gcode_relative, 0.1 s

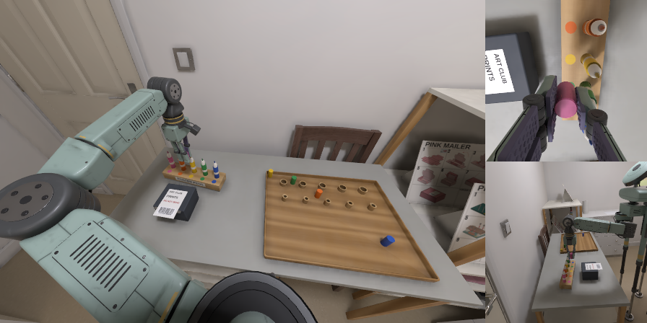R 690 294 174, 0 -1 -100, 99 -16 0, 19. Base. Camera 239 11 581, 73 10 -67, 13 -99 0

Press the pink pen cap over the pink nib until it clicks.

G91 G1 X10.0 Y20.9 Z4.0 A0.0 B0.0 C0.0 S9.9
